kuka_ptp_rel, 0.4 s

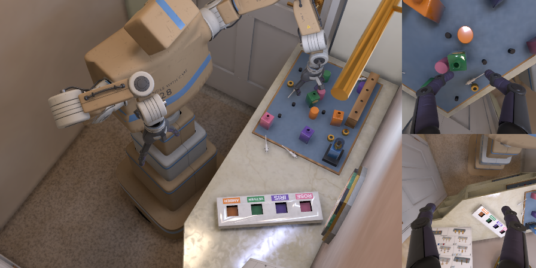R joints 159 28 -111 111 -84 59 75, 282 -226 1210, 0 0 -100, 0 100 0, 126, tips 0 -74 146, 0 74 147. L joints -45 138 17 101 -45 23 -156, 382 441 941, 0 0 -100, -40 -92 0, 60, tips 0 39 146, 0 -38 147. Torso joints 507. Base. Camera 888 -582 2571, -36 31 -88, 69 72 -2

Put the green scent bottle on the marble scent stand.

R: PTP_REL {A1 -0.02, A2 -0.03, A3 -0.03, A4 -0.05, A5 0.00, A6 -0.01, A7 -0.05}
L: PTP_REL {A1 -1.36, A2 -0.68, A3 1.90, A4 -1.96, A5 -1.85, A6 0.34, A7 13.01}
